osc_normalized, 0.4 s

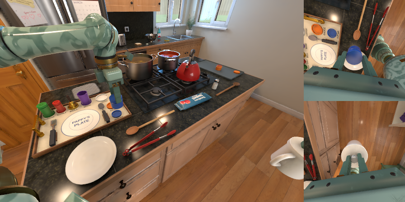R 410 -289 248, 0 -1 -100, -34 -94 1, 20. L 409 291 248, -1 0 -100, -57 -82 1, 47. Base. Head 21 39. Camera 134 31 508, 72 28 -63, 37 -93 0

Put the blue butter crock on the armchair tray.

[0.000, 0.000, 0.000, 0.000, 0.000, 0.000, 1.00, 0.164, 0.145, -0.147, 0.000, 0.000, 0.000, 0.32, 0.000, 0.000, 0.000, 0.000, 0.000]
